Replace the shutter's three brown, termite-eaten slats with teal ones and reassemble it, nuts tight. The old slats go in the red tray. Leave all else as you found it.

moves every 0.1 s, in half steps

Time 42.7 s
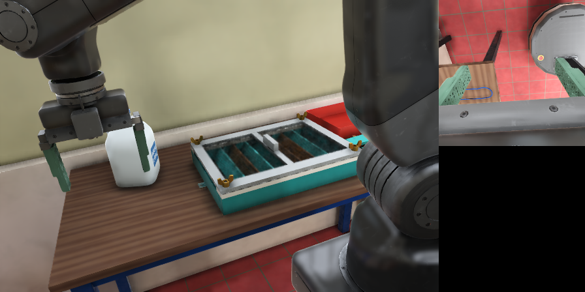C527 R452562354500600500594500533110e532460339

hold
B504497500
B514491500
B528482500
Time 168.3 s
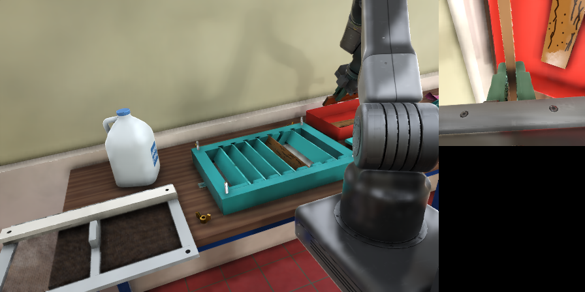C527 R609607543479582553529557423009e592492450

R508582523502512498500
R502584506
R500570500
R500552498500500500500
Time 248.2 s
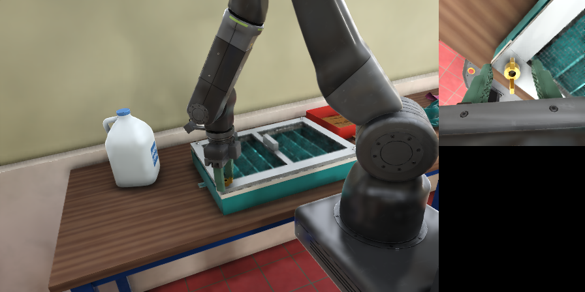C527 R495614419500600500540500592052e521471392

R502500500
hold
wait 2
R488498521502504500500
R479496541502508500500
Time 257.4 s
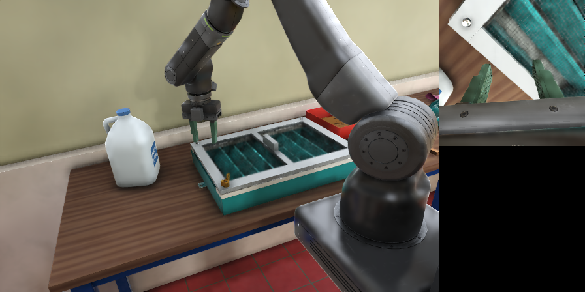C527 R480605471500600499596500472052e518482417

R468500616502446500500
R468500616502446500500
R468502612502448500500
R471512600502450500500
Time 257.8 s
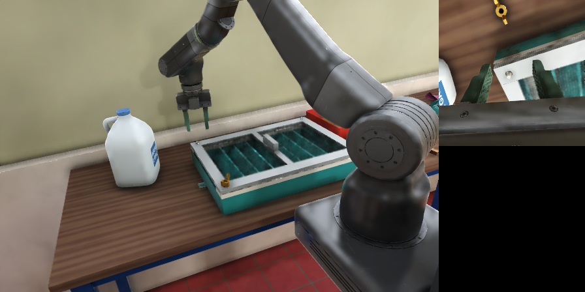C527 R473605497500600500599500512052e513495431

R476526581502452502500
R485556547500452502500
R495580520500456500500
R500576504502464500500
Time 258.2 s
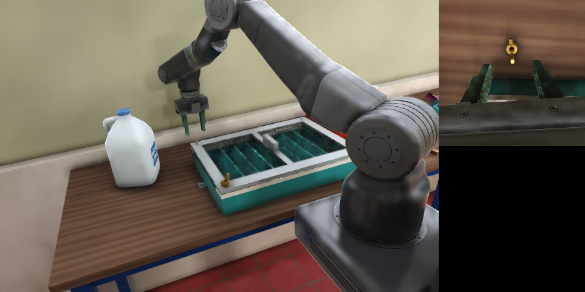C527 R469617509500600499589500546052e509510441

R500552500502476500500
R500526498502488500500
R500508498
hold
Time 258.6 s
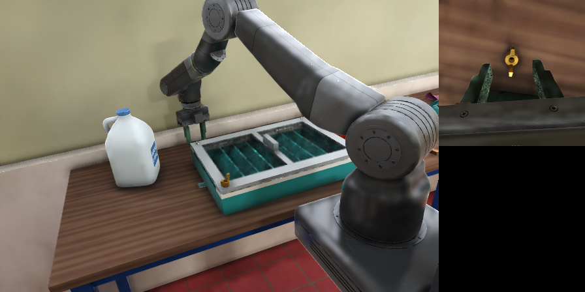C527 R469624509500600500582499557052e507514442

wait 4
R502498498
hold
hold
hold
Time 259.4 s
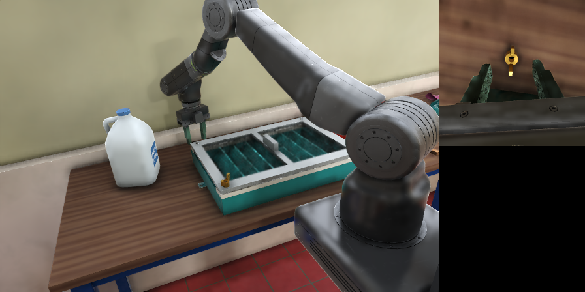C527 R469624509500600500583499556052e507513442

R502520498500502500500
R502540498500504500500
R502548498
R500542500
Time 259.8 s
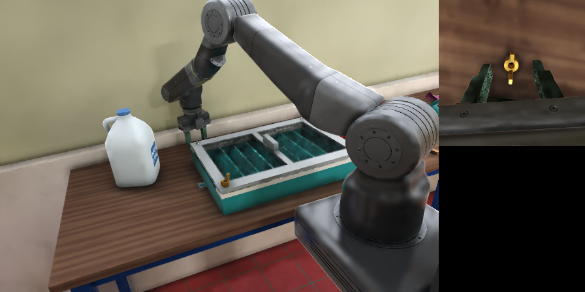C527 R470631509501600500584499555052e506517444

R500524500
hold
R502498498500500502500
R502500498500500502460
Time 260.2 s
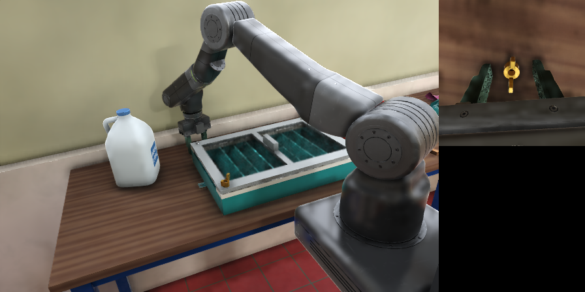C527 R470634509500600500584500555052e506519444

R502500500500500500460
R500500500500500500460
R500500498500500500460
R500498498500500500471
